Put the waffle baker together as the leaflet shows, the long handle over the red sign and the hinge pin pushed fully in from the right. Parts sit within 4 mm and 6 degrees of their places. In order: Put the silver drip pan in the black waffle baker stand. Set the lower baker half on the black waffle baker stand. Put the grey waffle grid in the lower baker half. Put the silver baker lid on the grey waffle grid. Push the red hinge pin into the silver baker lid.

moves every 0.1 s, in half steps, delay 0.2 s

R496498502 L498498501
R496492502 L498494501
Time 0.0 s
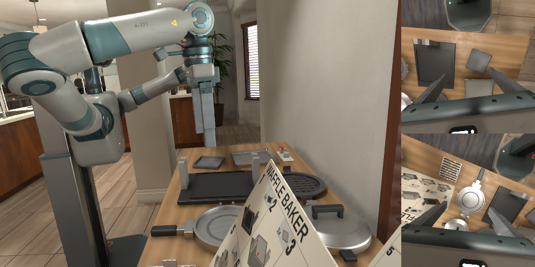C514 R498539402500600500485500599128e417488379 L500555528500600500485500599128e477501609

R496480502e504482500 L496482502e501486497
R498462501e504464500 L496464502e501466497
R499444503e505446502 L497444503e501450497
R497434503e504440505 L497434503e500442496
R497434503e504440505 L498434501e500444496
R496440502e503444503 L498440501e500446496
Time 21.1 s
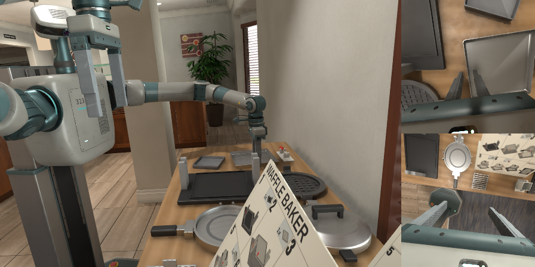C514 R450515386500600500494500400128e404476320 L554608521500600500497500600030e497525582

hold
L499498501
hold
hold
L499498501500500500470
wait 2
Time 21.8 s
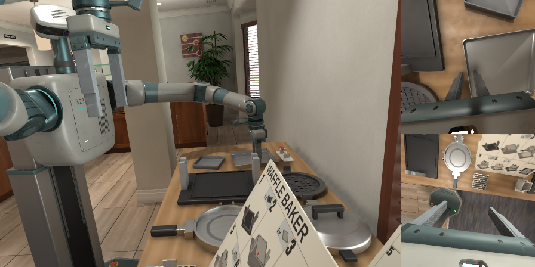C514 R450515386500600500494500400128e404476320 L554610520500600500497500600030e497526582

L499498499
L499494499
L499486499
L499468499
L497448500
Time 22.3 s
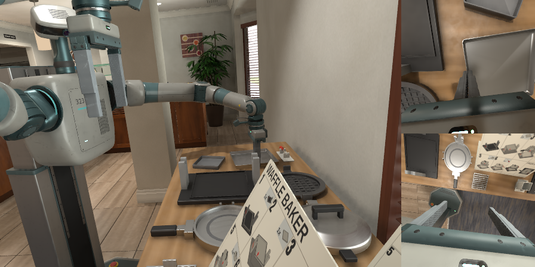C514 R450515386500600500494500400128e404476320 L554610521500600501497499600003e497526581

L496426499
L496410499e500452506
L489402489e503448497
L477406475503502500500
L462418450504504499500
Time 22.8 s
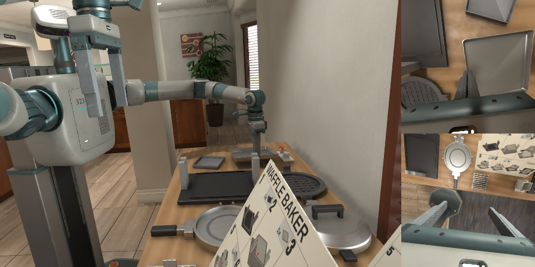C514 R450515386500600500494500400128e404476320 L554599520500600499497501600003e497521583

L449434429506504500500
L436444414506504500500
L432446404506506500500
L427450401506506500500
L425452400506506500500
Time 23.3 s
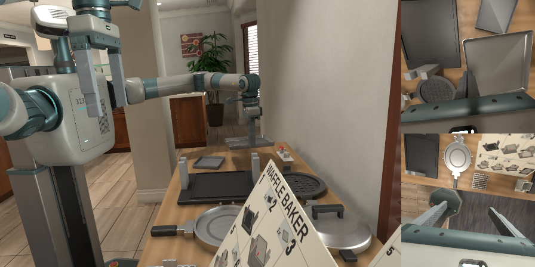C514 R450515386500600500494500400128e404476320 L546582509500600501499499600003e499512579

L425458400506506500500
L424466398507506501500e527472411
L424476395
L424484395506506500500
L422492397506506500500
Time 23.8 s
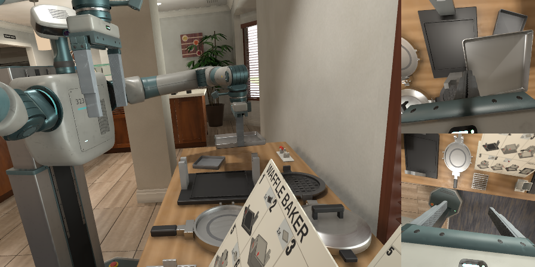C514 R450515386500600500494500400128e404476320 L530573487501600505503495600003e504507565

L422496397506506500500
L428510402506506500500
L436530414
L451556433503504500500
L463582455e504544442
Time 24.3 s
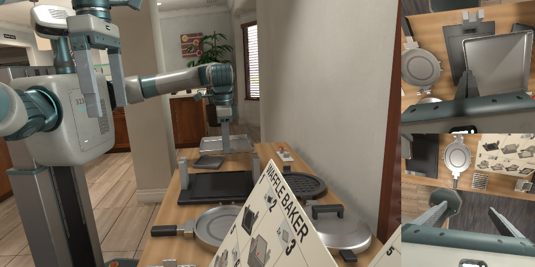C514 R449515385500600500494500400128e404476320 L514572464501600509506491599003e509504542

L476596473
L486598486501502499500
L492582492
L494560497
L497534500
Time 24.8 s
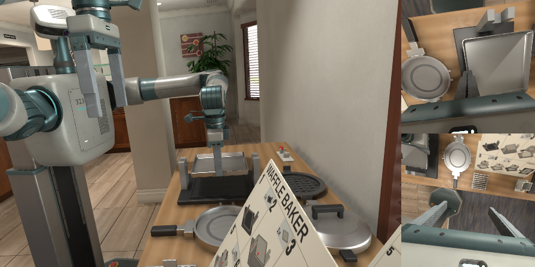C514 R450515385500600500494500400128e404476320 L507591453501599510509489599003e510516530

hold
L499502501
hold
L497496503503500500500
hold
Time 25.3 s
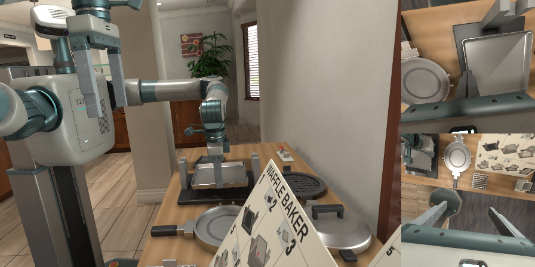C514 R449515385500600500494500400128e404476320 L507597452502599510509489599003e510518529

hold
L499502501
L499508501
L497518503503498500500
L499524504
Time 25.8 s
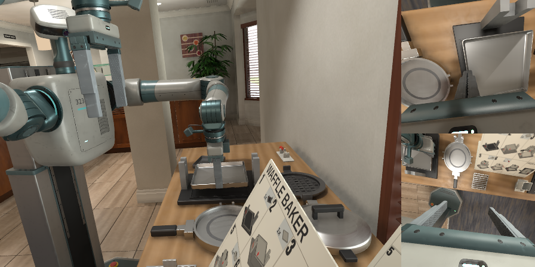C514 R449515385500600500494500400128e404476320 L506597452501599511509489599003e510518529

L499528504
L499526504
L499520501
L499514501500500500517
hold
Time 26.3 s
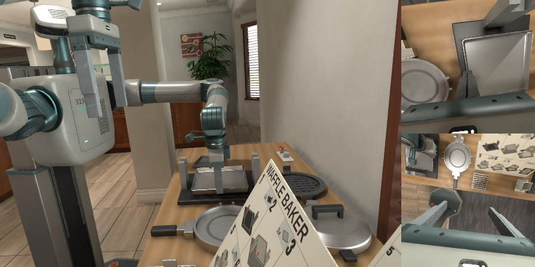C514 R450515385500600500494500400128e404476320 L506603453501599512508488599003e510522528

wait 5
L499498504
hold
L500498506
hold
hold
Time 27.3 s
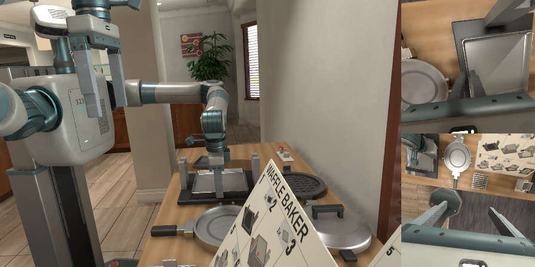C514 R449515385500600500494500400128e404476320 L506605452501599512508488599020e509523528

L499490504
L499480501
R499502504 L500462497
R500510506 L503448494
R504530513 L510442484
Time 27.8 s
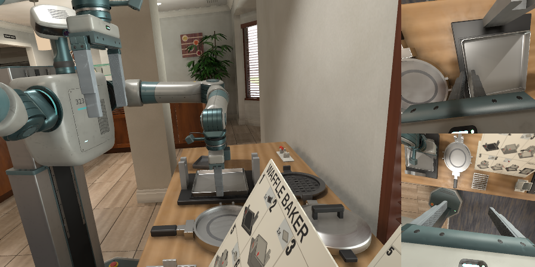C514 R450515385500600500494500400128e404476320 L506603453501599512508488599020e510522529

R508550520 L518446473497500500500
R514578528 L530462459
R518598535500500500460 L538476448496500501540
R521612541500500500460e545536503 L542486441494500500540
R521618544501500499460e549538507 L545492438494498500540
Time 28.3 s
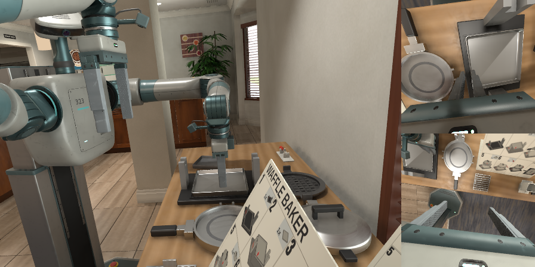C514 R452527390499600500494500400117e409480320 L511593446501599511508489599031e509516523

R523620545501500499462e554542509 L544492436494498500524
R521620544e558546513 L545492435494498500500
R523620542 L545492435493498499500
R521620544 L545494435
R523620545 L545494435493500499500
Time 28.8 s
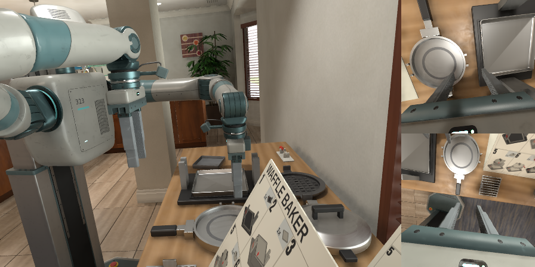C514 R457551397499600500494500400050e418487322 L520591433499600508507493599084e508517513

R523620545 L545492435493500499500
R524620544e564566527 L545492435
R523618542 L544492436494498497500
R521608538 L540494441494498497500
R517594534 L534494449
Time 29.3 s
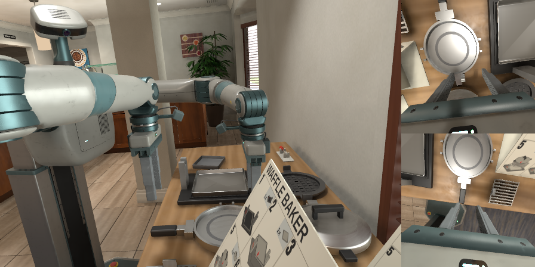C514 R462578407499600500494500400050e433500327 L531590419499600504506496600084e505517499

R513570527 L525494463496500499500
R508548520500500497500 L518496476
L508496489
R500508506
hold
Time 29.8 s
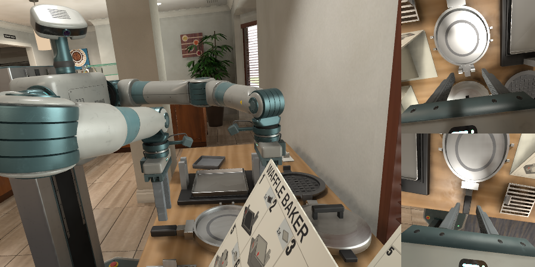C514 R465595412500600500494500400050e442512332 L537590409499600501506499600084e499517485

L499498501499500499500
hold
hold
hold
R499498501
R500498500
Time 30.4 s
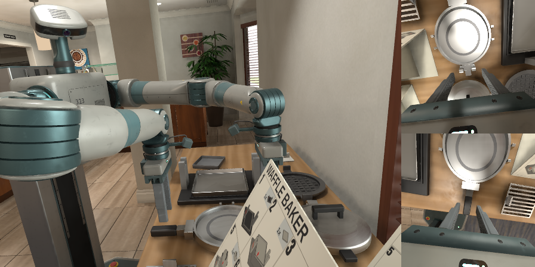C514 R465596413500600500494500400050e443513333 L538590409500600501506499600084e499518484

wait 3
R499504504 L497504503
R499514504 L499512501
R499528504 L499526501
R499542504e506524506 L499538501499500499500
R500548503 L499548501
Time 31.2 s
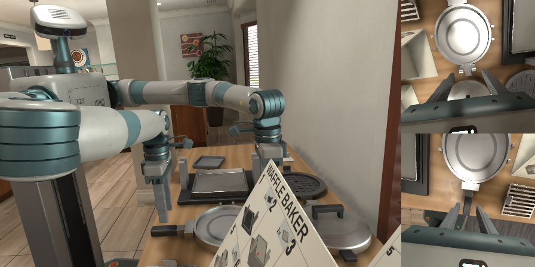C514 R465597413500600500494500400050e443514333 L538590409500600501506499600084e499518484

R499550504 L499548501
R497546503 L499544501
R499538501 L499536501
R499526501 L497526503
R499516501 L497516503
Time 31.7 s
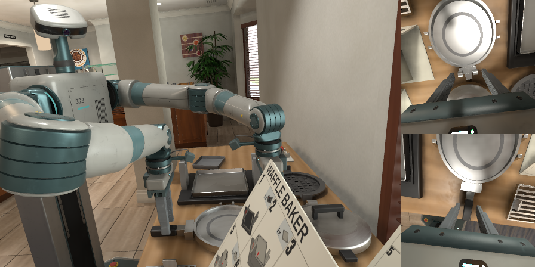C514 R465607413500600500494500400050e444520334 L538600408500600500506500600084e498524484

hold
hold
hold
R499498501500500500460 L497498503500500500460
R500498503500500500460 L497498503500500500460
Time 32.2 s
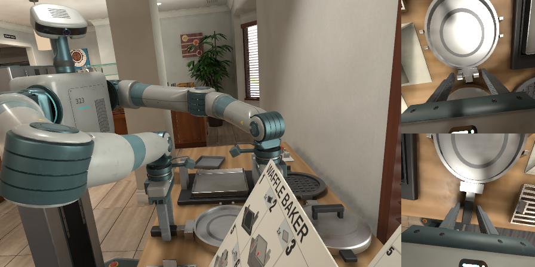C514 R465611413500600500494500400050e444523334 L538604408500600500506500600084e497526483

R500498503500500500462 L497498503500500500460
L497498503500500500490
R500496503 L497496503500500500490
R500490503 L497490503500500500490
R500478503 L497478503
R499456501 L497456503
R499436504 L497434506
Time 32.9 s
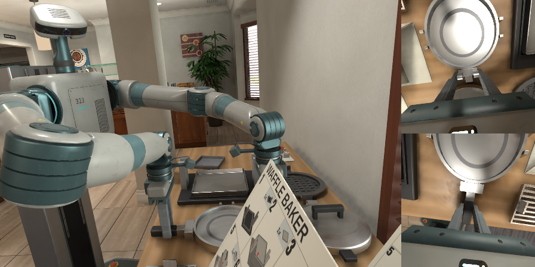C514 R465611413500600500494500400028e444523334 L538604408500600500506500600060e497526483

R497420514e508448503 L496416513
R499410527 L497410528
R499412549 L499414549499500501500
R499418572499500501500 L499422572
R498428595e572454575 L496432592500502503500
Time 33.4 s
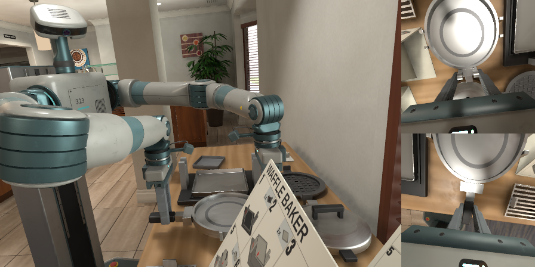C514 R465598414500600500494500400028e445515334 L538592410501600500506500600060e500518486

R498432609e578456589 L497438607
R497436616500500500500e578454603 L496442615501500504500
R498438617500500500500e572454606 L496444615
R497438619500500500500e566456612 L497444616500500506500
R497440619500500500500e559458613 L497446616
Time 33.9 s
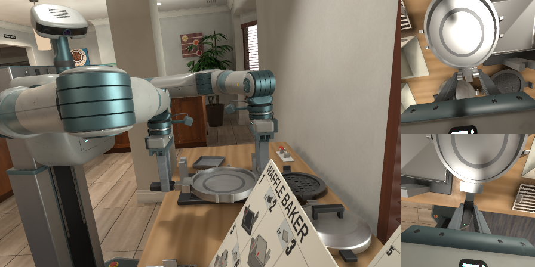C514 R465583434498600500493500400028e459504351 L538577429500600500507500600060e507510508

R497448622500500500500e554462616 L496452620501500504500
R498458623501502501500e547470617 L496462620501502504500
R497472622 L496476617
R497484616 L494490613
R497500599 L496504598501500504500
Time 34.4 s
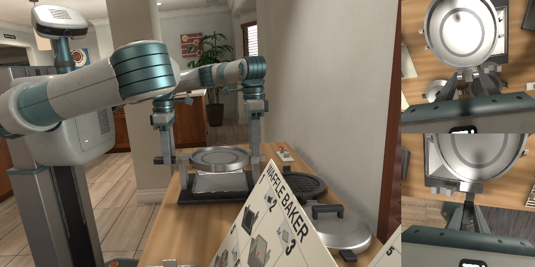C514 R465572459496600500492499400028e472495376 L538567454498600500508501600060e509505534

R499510578500500500500 L497512576
R497514548 L496516547
R499514524 L497514523501500501500
R499508507 L496508507
R497502500
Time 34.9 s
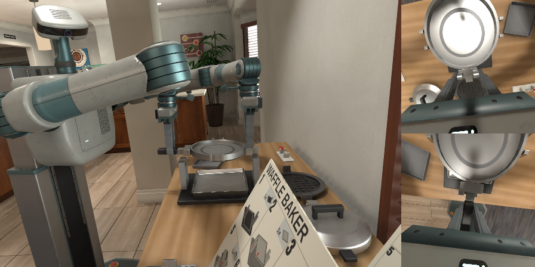C514 R465572480495600500491499400028e478495397 L537569474496600499508501600060e508507552

hold
hold
R499496499500500497500
R499496499
L496494496501500501500
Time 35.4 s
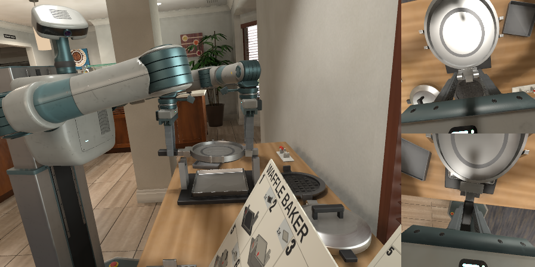C514 R465574481495600500491500400028e479496398 L537570475496600500508500600060e507508553

L494494494
hold
hold
hold
R499500499500498497500 L496498499
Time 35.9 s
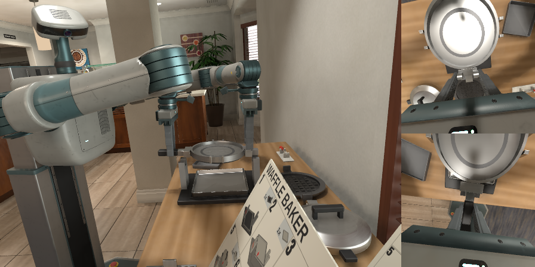C514 R465574481495600500491500400028e479496398 L537570474496600500509500600060e508508553

R499506496 L494502497
R499514496 L494510497
R500518497 L496514499
R501514499 L499512499
R506510500500498497500 L501506499
R504516499499498493500 L500502497500498497500
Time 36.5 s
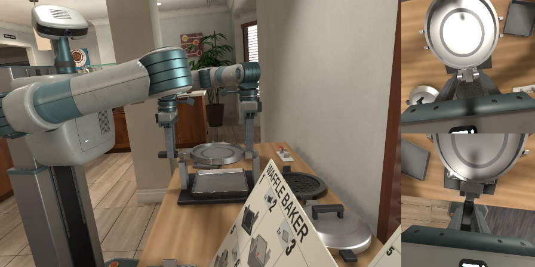C514 R465576481496600500491500400028e479498397 L537572474496600500509500600060e508509553

R501528499500498489500 L496504499500500492500
R499530499 L493508499
R497526500 L493514499
R497518500 L493514499
R497514500 L493512499
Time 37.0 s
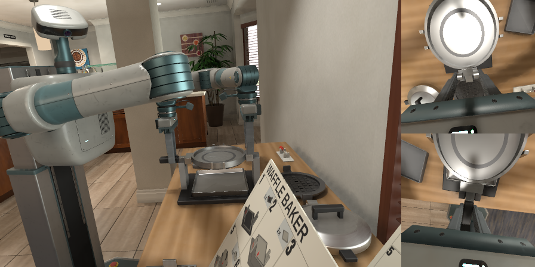C514 R465581481500600500491500400028e480500398 L538575474500600500508500600060e508510554

hold
hold
hold
R499500499499500499518 L496498499500500500520
hold
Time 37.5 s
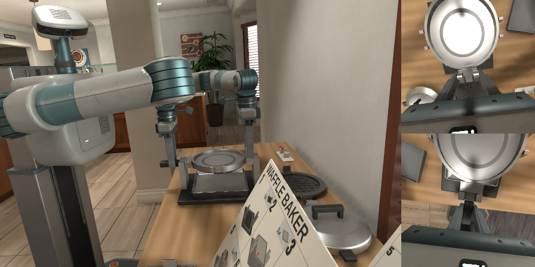C514 R465585481500600500491500400028e480502399 L537578474500600500509500600060e508511554

hold
R497500500500498500500 L497500500
L497498500
R497492500 L497490500
R496482499 L497480500e500486497
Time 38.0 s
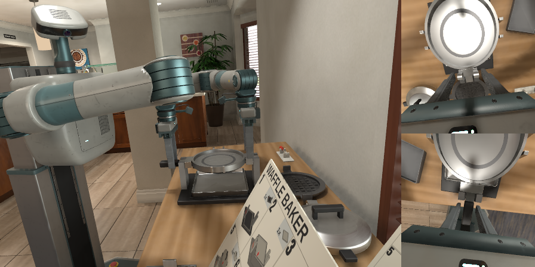C514 R465585481501600500491500400046e480502399 L537578474500600500509500600080e508511554

R497466497 L496462499
R497452497 L496448499
R499446499 L497440497
R497446500 L499444499
R497460500 L499458499
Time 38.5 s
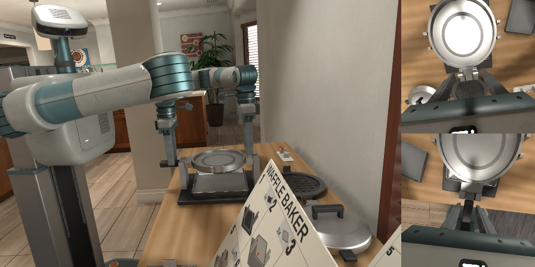C514 R465580481500600500492500400046e479499399 L537573474500600500509500600080e507508554

R499472499 L497472500
hold
hold
hold
hold
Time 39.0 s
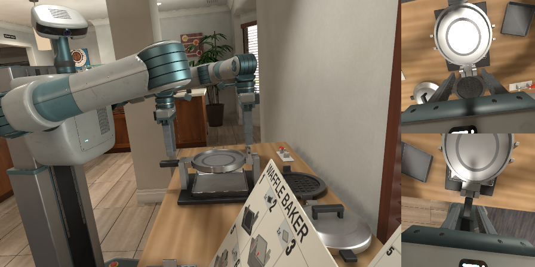C514 R465572481500600500492500400046e479494398 L537565474500600500509500600080e507504554

hold
R496498499
R496500496
hold
hold
R497498497
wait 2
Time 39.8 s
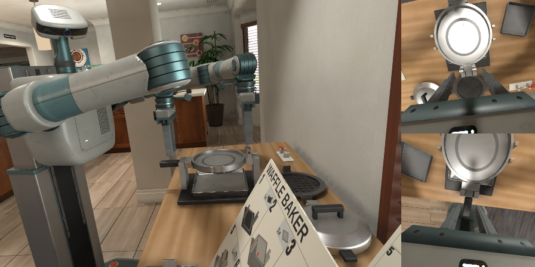C514 R465573480500600500492500400046e478494398 L537565474500600500509500600080e507504554

B503503505
B512511520
B522522537
B529530548
B529530550
B524524541
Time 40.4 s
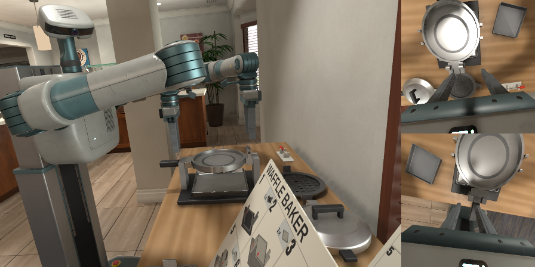C514 R471572491501600501499501400046e488494407 L544564490501600501501499600080e508504564

L490490493 B513513522
hold
hold
hold
L505504507500498500500
